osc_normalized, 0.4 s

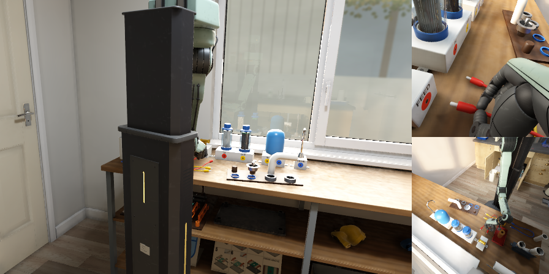R 565 292 26, 35 18 -92, 16 -98 -13, 0, tips 22 44 129, 25 63 131, 8 53 77, -13 50 68. Base. Camera -767 -609 542, 82 53 -23, 55 -84 4

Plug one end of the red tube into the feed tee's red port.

[-0.004, 0.009, -0.005, 0.009, 0.008, 0.004, 1.00, 0.000, 0.000, 0.000, 0.000, 0.000, 0.000, 0.000, 0.000, 0.000, 0.000, 0.012, -0.004, 0.000, 0.000, 0.000]
